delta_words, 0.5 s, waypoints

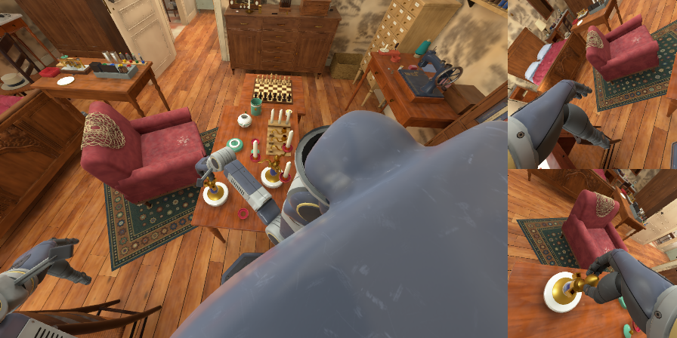R -205 667 381, 0 100 0, -85 0 53, 18, tips 16 31 124, 23 62 125, 6 65 125, -10 43 56, -22 42 51. L -443 486 35, 0 100 0, 71 0 -71, 96, tips 15 12 123, 21 -106 124, 4 -106 125, -13 -107 122, -28 -104 102. Base. Head -45 57. Camera 871, 0 84 54, 100 0 0

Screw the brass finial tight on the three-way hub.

R right 1 tipaway 0 open 5t500497500i500503500m500503500r500500500l500499500 L right 0 tipaway 0 B500500500
